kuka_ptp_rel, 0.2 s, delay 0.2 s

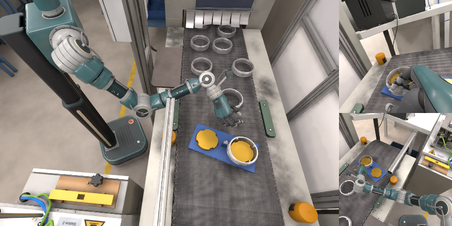R joints 28 19 7 81 -45 -81 125, 607 -522 987, 64 -50 -58, -56 -82 8, 28, tips 15 25 124, 21 68 125, 4 69 125, -13 69 122, -27 71 109. Torso joints 760. Base. Camera 189 -742 1660, 19 48 -86, 91 -40 -3

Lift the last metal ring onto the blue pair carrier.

PTP_REL {A1 0.74, A2 -1.71, A3 -4.35, A4 -0.72, A5 -0.20, A6 -4.06, A7 3.98}
GRIP(28.1)
